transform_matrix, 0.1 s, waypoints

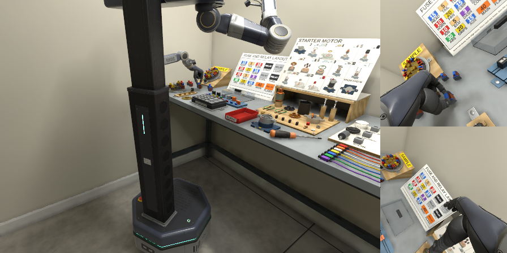R 462 -372 1237, 0 0 -100, 100 0 0, 96, tips 15 -12 123, 21 106 124, 4 106 125, -13 107 122, -28 104 102. L 551 83 927, 6 -3 -100, -87 48 -7, 3, tips 15 -33 124, 16 -58 126, 6 -44 70, -10 -40 62, -21 -39 56. Base. Camera -862 -655 1267, 79 46 -40, 50 -87 -1
right matrix: 0.000 1.000 -0.002 0.462 1.000 0.000 0.002 -0.372 0.002 -0.002 -1.000 1.237; gripper: 0.096; thumb: 0.015 -0.012 0.123; index: 0.021 0.106 0.124; middle: 0.004 0.106 0.125; ring: -0.013 0.107 0.122; little: -0.028 0.104 0.102
left matrix: -0.485 -0.872 0.061 0.551 -0.874 0.484 -0.031 0.083 -0.003 -0.068 -0.998 0.927; gripper: 0.003; thumb: 0.015 -0.033 0.124; index: 0.016 -0.058 0.126; middle: 0.006 -0.044 0.070; ring: -0.010 -0.040 0.062; little: -0.021 -0.039 0.056
base: 0.000 0.000 0.000

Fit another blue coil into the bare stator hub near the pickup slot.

right matrix: 0.000 1.000 -0.001 0.462 1.000 0.000 0.000 -0.372 0.000 -0.001 -1.000 1.237
left matrix: -0.494 -0.867 0.062 0.544 -0.869 0.493 -0.031 0.097 -0.003 -0.069 -0.998 0.967; gripper: 0.000; thumb: 0.016 -0.043 0.122; index: 0.017 -0.049 0.123; middle: 0.006 -0.044 0.067; ring: -0.010 -0.040 0.059; little: -0.020 -0.040 0.054
